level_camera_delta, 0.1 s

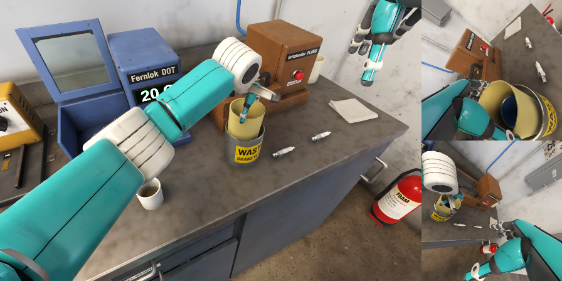R 163 104 223, 0 100 0, 32 0 95, 63, tips 10 -8 81, 14 69 82, 3 70 83, -8 70 80, -19 69 68. L 86 296 389, 0 100 1, -47 1 -88, 63, tips 10 12 79, 14 -74 80, 2 -73 82, -8 -70 80, -18 -65 69. Camera 1353, 0 71 70, 100 0 0

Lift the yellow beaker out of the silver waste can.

R500500500 L500462500500500500496t498488502i499510503m501506501r501505501l500500500
